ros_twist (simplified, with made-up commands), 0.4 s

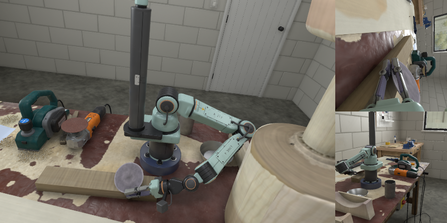R -208 87 49, -1 92 -39, 0 39 92, 4. Camera -624 23 643, 84 -4 -54, 3 -99 11

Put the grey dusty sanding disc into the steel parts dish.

twist: {linear: {x: 0.000, y: 0.001, z: 0.010}, angular: {x: 0.00, y: 0.00, z: 0.00}}
gripper: {position: 0.000}
